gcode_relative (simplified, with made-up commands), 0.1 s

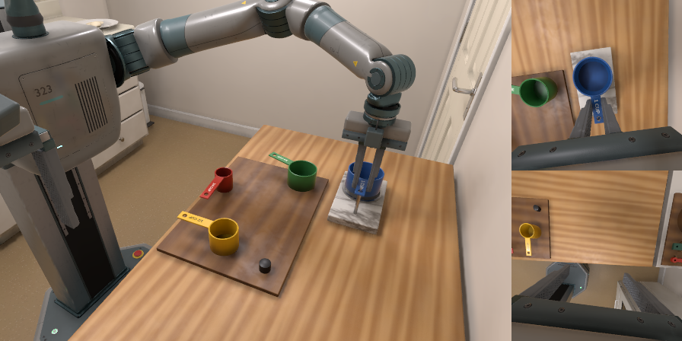R 467 -332 255, 0 0 -100, 0 -100 0, 128. L 760 243 88, 0 0 -100, 99 10 0, 21. Camera 841 -433 568, -39 72 -58, 88 48 1

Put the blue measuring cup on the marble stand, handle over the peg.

T2 G91 G1 X-0.5 Y0.6 Z-1.9 A0.0 B0.0 C0.0 S0.0
